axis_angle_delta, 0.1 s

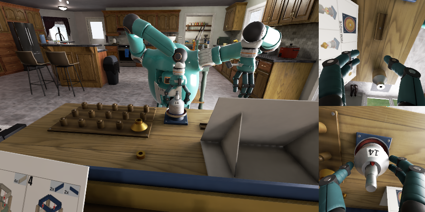R 369 116 103, 1 0 -100, -40 92 -1, 82, tips 0 -52 146, 12 47 147, -12 47 147. L 415 398 204, 0 -1 -100, -95 -30 0, 57, tips 0 37 146, 12 -37 147, -12 -37 147. Base. Camera 1119 260 423, -86 -28 -42, -31 95 0

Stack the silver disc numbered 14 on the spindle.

right position: 0.0 0.0 0.0; gripper: 8.8; thumb: 0.0 -0.2 0.0; index: 0.0 0.4 0.0; middle: 0.0 0.3 0.0
left position: 0.0 0.0 0.0; gripper: 5.7; thumb: 0.0 0.0 0.0; index: 0.0 0.1 0.0; middle: 0.0 0.0 0.0
